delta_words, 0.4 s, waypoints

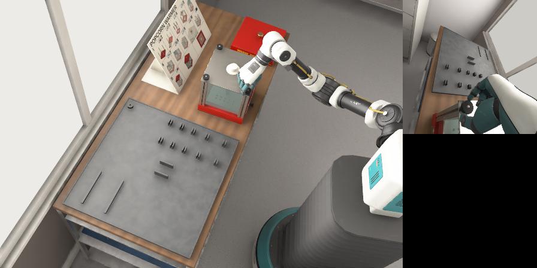R 296 1348 1024, 0 100 0, -76 0 -65, 17, tips 15 25 124, 15 70 125, 6 43 73, -10 41 65, -21 39 59. Base. Camera 1583, 7 86 51, 100 -8 0

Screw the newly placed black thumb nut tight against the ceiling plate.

R left 1 down 1 close 6t500502500i500493500m500501502r500500501l500500500 B500500500
